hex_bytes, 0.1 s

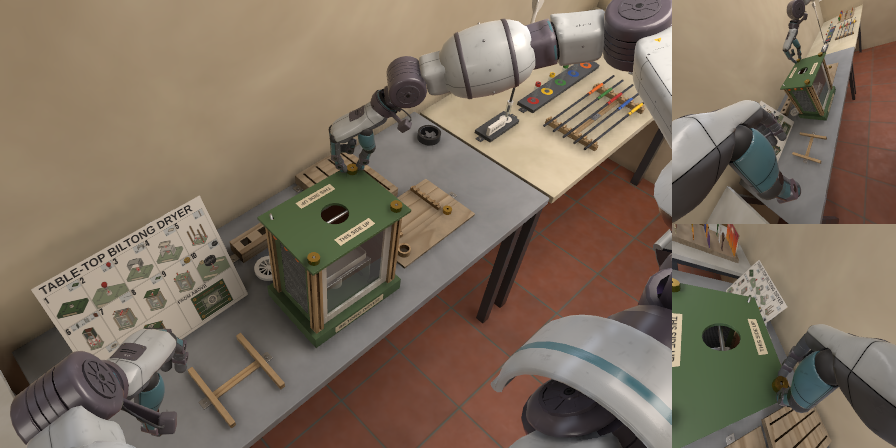R 33 942 1013, 1 100 0, -100 1 7, 9, tips 16 36 154, 27 74 155, 9 56 87. L -253 803 372, 0 100 0, -8 0 -100, 77, tips 21 -9 154, 30 -106 155, 6 -107 154. Base. Camera 1241, 0 75 66, 100 0 0

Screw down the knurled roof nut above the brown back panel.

800800800800800800FFF7E97B98137EA84E8128008008008008008008008008005B3800800800800800800800800800800800800
